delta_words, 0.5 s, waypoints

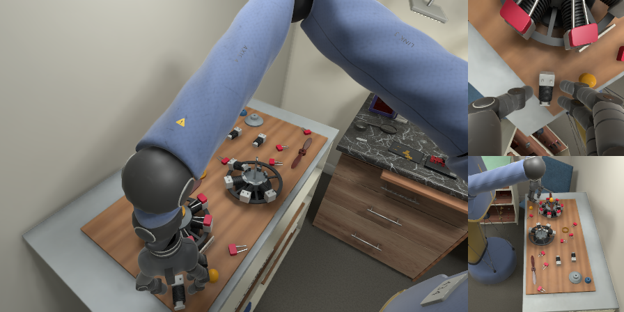R -106 611 245, 0 100 1, 97 0 24, 43, tips 0 -33 176, 15 33 178, -15 32 178. Base. Camera 672, 3 66 75, 100 -4 0

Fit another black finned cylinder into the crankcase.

R down 18 near 1 tipaway 0 close 16t500508500i500492500m500491500 B500500500
